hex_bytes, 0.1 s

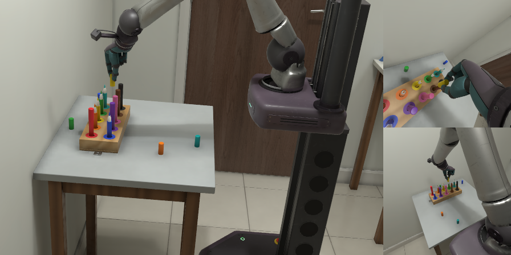R -212 599 1585, 0 100 0, -47 0 88, 3, tips 15 35 124, 16 62 125, 7 44 63, -10 41 56, -22 41 51. Base. Camera 790, 3 44 90, 100 -8 0

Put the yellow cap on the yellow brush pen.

8687F4859800800800FFF800800800800800800800800800800800800800800800800800800
